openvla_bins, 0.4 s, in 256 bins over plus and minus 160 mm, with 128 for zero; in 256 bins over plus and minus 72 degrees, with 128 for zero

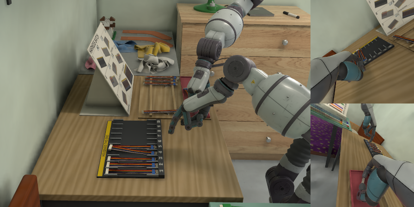R 164 29 1558, -4 92 38, -51 31 -80, 10, tips 24 36 133, 26 78 135, 9 55 82. L 130 95 1265, -1 91 42, 100 0 2, 0, tips 44 -96 117, 40 -136 150, 7 -50 81. Base. Camera 697, 3 -91 -42

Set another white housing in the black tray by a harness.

107 108 99 127 124 126 0 128 128 128 128 128 128 128 128 128 128 128 128 128 128 128 0 128 128 128 128 128 128 128 128 128 128 128 128
